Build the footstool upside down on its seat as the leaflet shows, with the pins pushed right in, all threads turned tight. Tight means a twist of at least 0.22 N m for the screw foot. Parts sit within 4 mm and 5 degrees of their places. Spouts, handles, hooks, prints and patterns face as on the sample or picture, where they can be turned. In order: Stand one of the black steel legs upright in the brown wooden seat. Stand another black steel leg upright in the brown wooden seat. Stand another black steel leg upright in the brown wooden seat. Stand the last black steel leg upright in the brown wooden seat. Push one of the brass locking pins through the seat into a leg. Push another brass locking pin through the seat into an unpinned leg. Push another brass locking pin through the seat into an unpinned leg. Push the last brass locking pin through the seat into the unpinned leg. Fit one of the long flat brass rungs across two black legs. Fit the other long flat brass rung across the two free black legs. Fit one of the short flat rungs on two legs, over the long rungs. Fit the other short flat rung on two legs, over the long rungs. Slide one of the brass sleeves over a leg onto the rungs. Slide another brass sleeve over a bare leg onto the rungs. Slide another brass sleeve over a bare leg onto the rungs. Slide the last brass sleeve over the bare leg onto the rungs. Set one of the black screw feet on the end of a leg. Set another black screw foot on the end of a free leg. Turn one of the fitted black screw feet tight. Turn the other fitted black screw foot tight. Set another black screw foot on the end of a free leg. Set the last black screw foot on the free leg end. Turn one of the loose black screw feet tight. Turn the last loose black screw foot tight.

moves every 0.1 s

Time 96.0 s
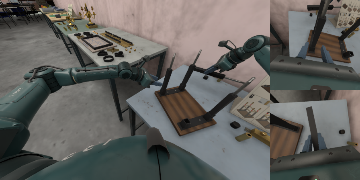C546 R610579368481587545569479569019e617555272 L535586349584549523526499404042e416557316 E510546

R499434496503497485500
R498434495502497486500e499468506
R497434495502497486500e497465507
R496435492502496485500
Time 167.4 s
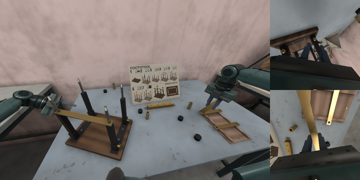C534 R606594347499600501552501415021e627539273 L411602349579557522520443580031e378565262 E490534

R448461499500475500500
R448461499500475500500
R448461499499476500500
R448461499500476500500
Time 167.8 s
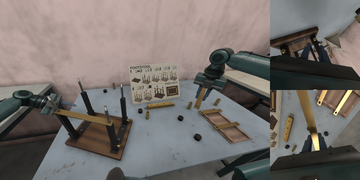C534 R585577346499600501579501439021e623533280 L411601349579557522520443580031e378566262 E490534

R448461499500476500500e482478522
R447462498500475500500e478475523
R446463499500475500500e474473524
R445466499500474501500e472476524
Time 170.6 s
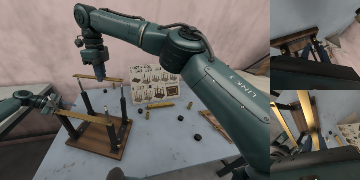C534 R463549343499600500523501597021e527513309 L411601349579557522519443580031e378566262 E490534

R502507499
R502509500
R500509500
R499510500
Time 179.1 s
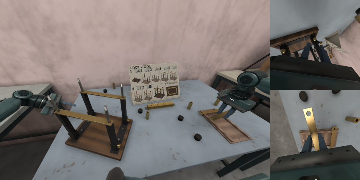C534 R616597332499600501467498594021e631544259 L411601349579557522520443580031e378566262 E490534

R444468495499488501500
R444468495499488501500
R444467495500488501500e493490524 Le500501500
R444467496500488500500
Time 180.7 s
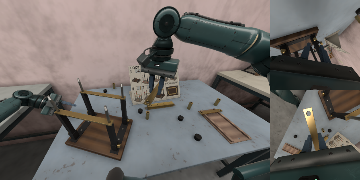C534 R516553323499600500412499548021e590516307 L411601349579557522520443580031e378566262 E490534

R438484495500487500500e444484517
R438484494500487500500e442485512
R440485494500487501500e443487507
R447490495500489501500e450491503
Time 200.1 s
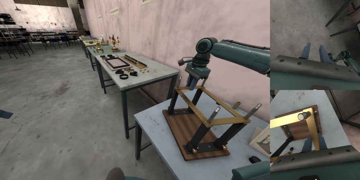C534 R576571359498600501490499600021e613528294 L386565306507590542599500483031e365542215 E490534

R500501500
hold
R500501500500500500515
hold
hold
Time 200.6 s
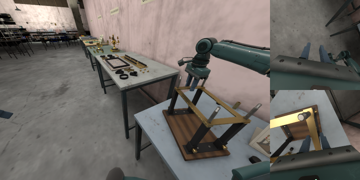C534 R576572359498600501490499600036e612528294 L386565306507590542599500483031e365542214 E490534

hold
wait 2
R500493500
R501484498500500500507
R507474490500499500500
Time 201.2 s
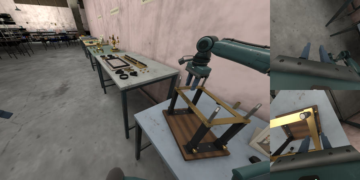C534 R577569358498600501490499600042e612527293 L386565306507590542599500483031e365542214 E490534

R516470480501497499500
R530476469502495498500
R542485464503493496500
R553494472504492494500
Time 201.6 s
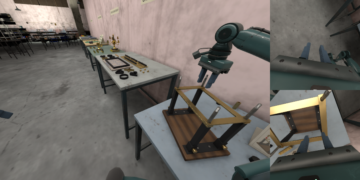C534 R588559347501600504484496599043e620529283 L386565306507590542598500483031e365542215 E490534

R560498486506492492500
R563502504506492491500
R562505516506492490500e507507486
R560507526506492489500e502501495
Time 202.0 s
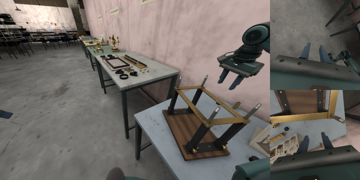C534 R613560346512598513472490595043e626534273 L386565306507590542598500483031e365542214 E490534

R559508531507493489500
R558511533507493488500
R557514532507493487500
R558518530508494485500
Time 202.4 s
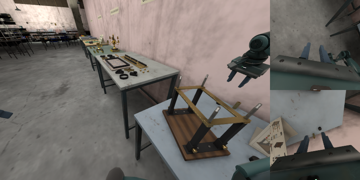C534 R637564359525594524460487591043e626535274 L386565306507590542599500483031e365542215 E490534

R558522527509494484500
R556529523509493482500
R553534519509493480500
R549540514508494480500
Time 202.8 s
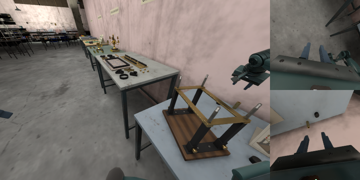C534 R660575368544581538450488586043e627539274 L386565306507590542598500483031e365542215 E490534

R544545509507496481500
R537550506507497482500e499509500
R531553504506497483500e498507506
R524552502505497486500
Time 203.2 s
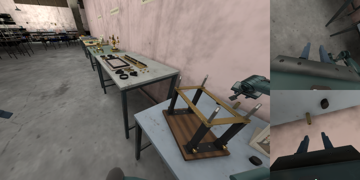C534 R675592370560566545444494583043e627543274 L386565306507590542598500483031e365542215 E490534

R518548500504498488500
R512537500503498492500
R506524500502499495500
R502511500
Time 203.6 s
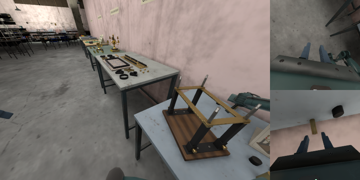C534 R682610370568554550442499581043e624547279 L386565306507590542598500483031e365542214 E490534

hold
R500500500
hold
R501501500
R504504502
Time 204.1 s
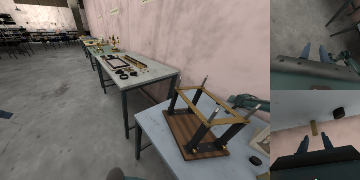C534 R683611370569553550442499581043e624548280 L386565306507590542599500483031e365542214 E490534

R508507505
R512510509
R515512511
R512511510
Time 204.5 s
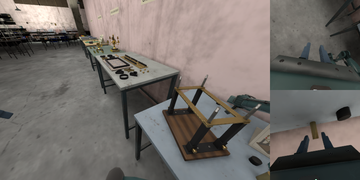C534 R687615373568553550442499581043e620551286 L386565306507590542598500483031e365542214 E490534

R508507507
R504502503
hold
R500500500
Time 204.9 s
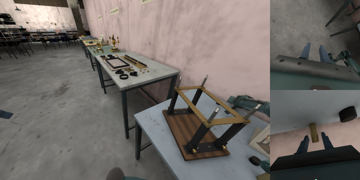C534 R689616375569553550442499581043e617554290 L386565306507590542599500483031e365542214 E490534

R500500500500500500460
R500500500500500500460
R500500500500500500462
hold
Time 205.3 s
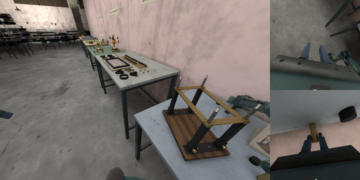C534 R689616375569553550442499581021e617554290 L386565306507590542599500483031e365542214 E490534

hold
hold
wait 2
R500492500
R500483500
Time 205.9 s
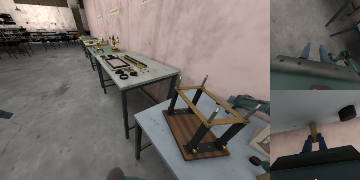C534 R689615375569553550442499581020e617554290 L386565306507590542598500483031e365542214 E490534

R498468501
R495458502500499500500
R489448503500498500500
R484443505500498500500
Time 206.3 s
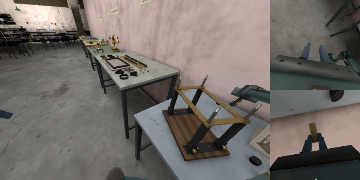C534 R686597376567554551440499580020e622546283 L386565306507590542599500483031e365542214 E490534

R478440507500497500500
R474441508500497499500
R470443507501496499500
R467445507501496500500
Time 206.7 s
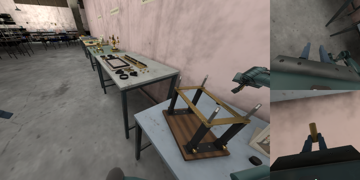C534 R675573379565553554436499577020e626540276 L386565306507590542599500483031e365542214 E490534

R464447506500496500500
R459449507500496500500
R455453507500496500500
R452457506500495500500
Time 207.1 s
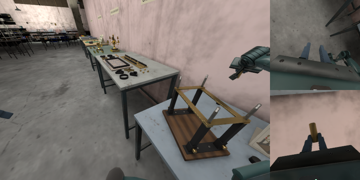C534 R660555381562553557433499574020e626537276 L386565306507590542599500483031e365542214 E490534

R448461503500495500500e496487504
R446465500500495500500e495485506
R443469495500496500500
R442475490500496500500
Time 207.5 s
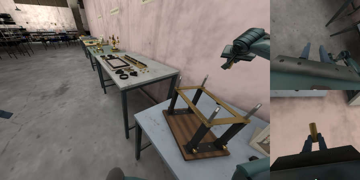C534 R635538380558553562427499568020e624531278 L386565306507590542599500483031e365542214 E490534

R441481483500496500500
R441486478500497500500
R442492473500498500500
R445498471500498501500e497492502
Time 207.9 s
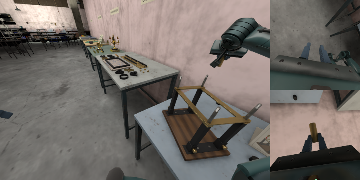C534 R611533370555553565424500565020e623529279 L386565306507590542599500483031e365542214 E490534

R453504472
R462509477500499501500
R475515486
R488517493
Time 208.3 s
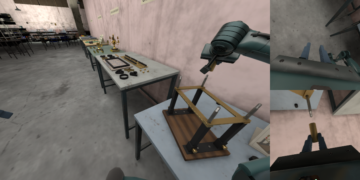C534 R597537362554553565423499564020e622528280 L386565306507590542599500483031e365542215 E490534

R496512498
R499504500500500500500
hold
R500500500
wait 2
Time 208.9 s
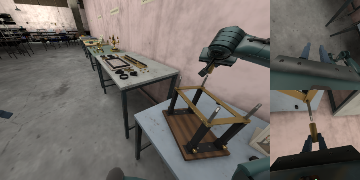C534 R596539362554553565423499564020e622528280 L386565306507590542598500483031e365542214 E490534

R500502500
R500505500
R499507500
R499507500
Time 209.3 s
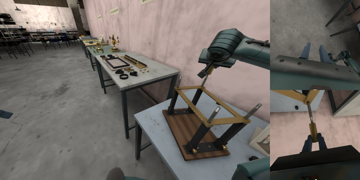C534 R596540362554553565423499564020e622529280 L386565306507590542599500483031e365542214 E490534

R500506500
R500505500
hold
hold
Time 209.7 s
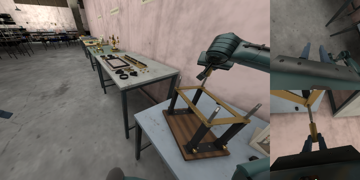C534 R596543362554553565423499564020e622530280 L386565306507590542599500483031e365542214 E490534

hold
R500503500
R500508500
R500513500
